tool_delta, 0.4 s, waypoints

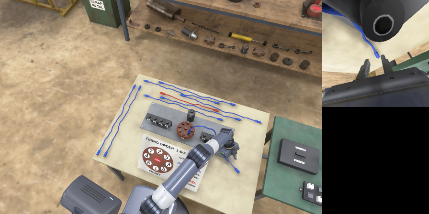R 428 1456 412, 30 83 -47, 83 1 56, 34. Base. Camera 1529, -3 87 49, 100 3 0

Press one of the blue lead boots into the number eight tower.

R469501571497494495500 B500500500
